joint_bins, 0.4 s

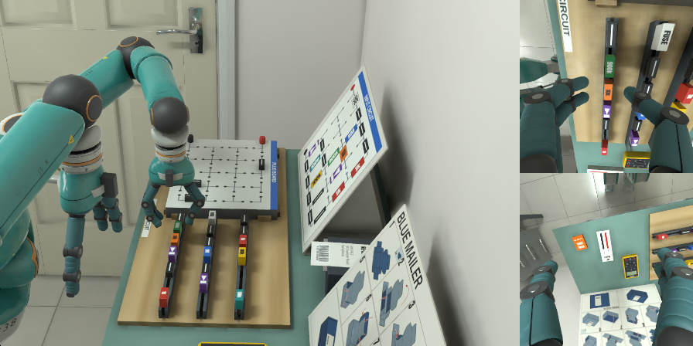R joints 149 71 -74 107 131 -107 -14, 372 -146 305, 0 0 -100, 0 100 0, 126, tips 0 -75 146, 12 74 147, -12 74 147. L joints 113 93 -72 133 -72 88 74, 373 252 91, -1 0 -100, 99 14 -1, 46, tips 0 32 145, 12 -31 146, -12 -31 147. Torso joints 389. Base. Camera 730 -906 931, -13 84 -52, 99 16 2

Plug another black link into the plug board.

128 128 128 128 128 128 128 255 128 128 128 128 128 128 128 128 128 135 68 129 116 116 130 176 92 128 128 128 128 128 128 128 128 128 128 128 128 128
